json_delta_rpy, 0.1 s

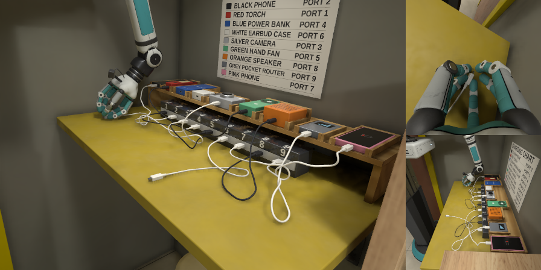R 392 263 24, -63 13 -76, 43 88 -20, 25, tips 0 -19 147, 19 -6 147, 12 17 147, -12 17 147, -19 -6 147. Base. Camera 27 -681 300, 62 71 -34, 77 -64 5

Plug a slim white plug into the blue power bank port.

{"arm": {"grip": 0.10, "thumb": {"thumb_x": 0.0, "thumb_y": 1.7, "thumb_z": -2.2}, "index": {"index_x": -0.9, "index_y": 0.1, "index_z": -2.1}, "middle": {"middle_x": -1.6, "middle_y": -1.4, "middle_z": -2.1}, "ring": {"ring_x": -0.3, "ring_y": -0.4, "ring_z": -2.1}, "little": {"little_x": 0.3, "little_y": -0.2, "little_z": -1.9}}}
